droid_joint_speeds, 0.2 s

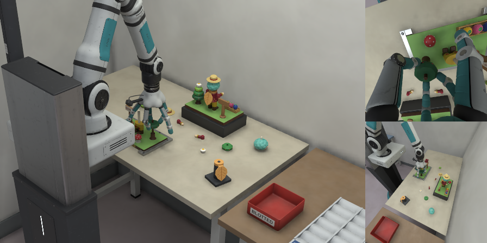R joints -12 21 134 0 24 -9, 420 75 87, 0 0 -100, 93 36 0, 49, tips 0 -32 146, 91 -29 145, 19 26 146, -19 27 146, -90 -30 145. Torso joints 710. Base. Camera -848 -1222 1176, 64 57 -51, 67 -74 2

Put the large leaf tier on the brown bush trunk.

[0.00, 0.07, -0.01, 0.00, -0.06, 0.00, 0.79, 0.000, 0.000, 0.000, 0.000, 0.000, 0.000, 0.000, 0.000, 0.000, 0.000, 0.000, 0.000, 0.000, 0.000, 0.000, 0.000, 0.000, 0.000, 0.00]
